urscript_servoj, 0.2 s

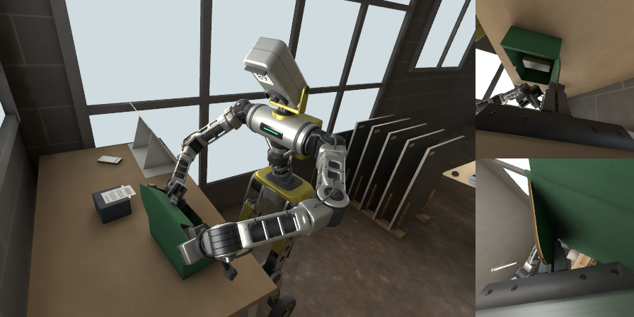R joints 44 32 -70 81 32 38 -103, 539 -7 194, 46 79 40, 67 -1 -74, 2. L joints 84 35 -83 54 126 -78 -77, 581 164 182, -1 -68 -73, 100 -2 0, 2. Torso joints 451. Base. Camera 837 588 736, -61 -63 -48, -75 65 8
servoj([0.7733, 0.5541, -1.2132, 1.4178, 0.5636, 0.6564, -1.8013]) # right
rq_move(250) # right
servoj([1.4623, 0.6164, -1.4530, 0.9423, 2.1928, -1.3576, -1.3517]) # left
rq_move(250) # left
set_torso([0.451])
set_base([0.000, 0.000, 0.0000])

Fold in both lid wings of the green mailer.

servoj([0.7425, 0.6029, -1.1624, 1.5653, 0.6550, 0.4652, -1.7672]) # right
rq_move(254) # right
servoj([1.4619, 0.6147, -1.4524, 0.9377, 2.1955, -1.3631, -1.3517]) # left
rq_move(255) # left
set_base([0.000, 0.000, -0.0002])
